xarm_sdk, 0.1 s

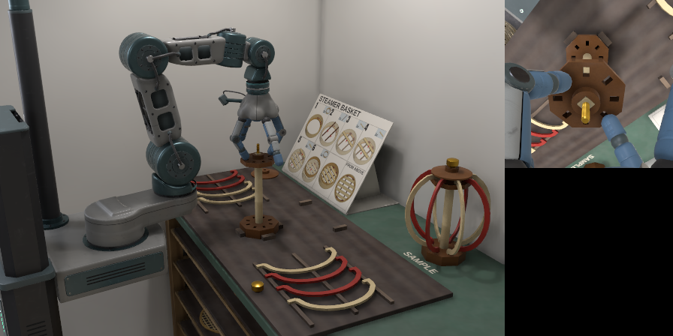R 461 -3 243, 1 0 -100, 100 -8 1, 54, tips 0 -38 157, 114 0 146, 0 35 157, -114 0 146. Base. Camera -287 -1317 753, 45 82 -35, 87 -49 -2
arm.set_servo_cartesian([461.0, -2.6, 242.7, 179.6, 0.1, 85.7])
arm.set_gripper_position(286)
arm.move_thumb(0.0, -38.3, 156.7)
arm.move_index(114.4, 0.0, 145.8)
arm.move_middle(0.0, 34.6, 156.9)
arm.move_ring(-114.4, 0.0, 145.8)
base.move(0.0, 0.0, 0.0)

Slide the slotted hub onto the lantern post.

arm.set_servo_cartesian([461.0, -2.5, 249.7, 179.6, 0.1, 85.7])
arm.set_gripper_position(292)
arm.move_thumb(0.0, -36.3, 157.7)
arm.move_index(124.4, 0.0, 137.9)
arm.move_middle(0.0, 34.6, 157.9)
arm.move_ring(-124.4, 0.0, 137.8)
